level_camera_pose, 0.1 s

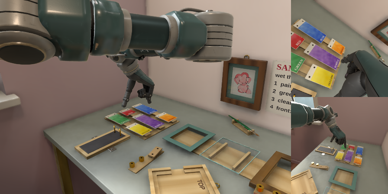R -41 313 782, -15 99 -8, 77 17 62, 72, tips 15 -12 123, 15 106 124, 6 43 75, -10 40 66, -21 39 60. Base. Camera 449, -1 35 94, 100 4 0
R490578445485599492577517562072t500500500i500500500m500500500r500500500l500500500 B500500500

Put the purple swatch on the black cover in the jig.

R491576449493600497576508565072
